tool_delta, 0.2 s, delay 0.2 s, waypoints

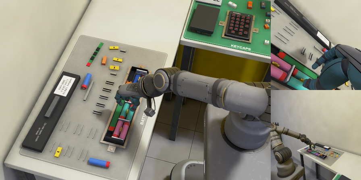R -13 991 695, -6 100 2, -88 -6 47, 16, tips 13 20 105, 13 59 105, 6 37 61. Base. Camera 1049, 1 80 61, 100 -1 0

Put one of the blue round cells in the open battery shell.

R602483500504496574502t500499500i500501500m500500501 B500500500
